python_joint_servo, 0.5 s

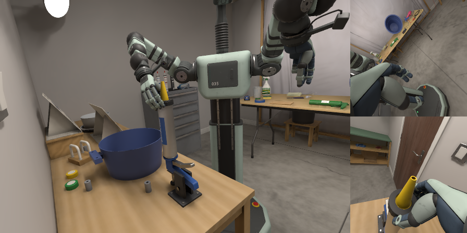R joints 156 47 19 117 14 -14 -19, 495 -191 338, -9 50 -86, 99 14 -2, 54, tips 10 4 105, 17 72 108, 3 69 105, -10 72 102. L joints 133 3 1 62 -56 -114 -151, 487 221 378, -1 -1 -100, 87 -49 0, 46, tips 13 -10 104, 20 -69 105, 5 -68 105, -8 -34 56. Torso joints 762. Base. Camera 1052 32 433, -92 -30 -24, -29 95 -10
right.servo_j([2.720, 0.823, 0.333, 2.034, 0.253, -0.250, -0.327])
right.gripper.move(0.054)
right.move_thumb(0.010, 0.004, 0.105)
right.move_index(0.017, 0.072, 0.108)
right.move_middle(0.003, 0.069, 0.105)
right.move_ring(-0.010, 0.072, 0.102)
left.servo_j([2.313, 0.048, 0.022, 1.087, -0.979, -1.990, -2.627])
left.gripper.move(0.046)
left.move_thumb(0.013, -0.010, 0.104)
left.move_index(0.020, -0.069, 0.105)
left.move_middle(0.005, -0.068, 0.105)
left.move_ring(-0.008, -0.034, 0.056)
torso.move(0.762)
base.move(0.000, 0.000, 0.000)

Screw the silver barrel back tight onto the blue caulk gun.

right.servo_j([2.659, 0.464, 0.671, 2.267, 0.954, 0.212, 0.950])
right.gripper.move(0.039)
right.move_thumb(0.015, 0.032, 0.102)
right.move_index(0.017, 0.068, 0.109)
right.move_middle(0.004, 0.056, 0.102)
left.servo_j([2.301, 0.051, 0.028, 1.068, -0.966, -2.000, -2.638])
left.move_thumb(0.012, -0.010, 0.104)
left.move_ring(-0.008, -0.034, 0.055)
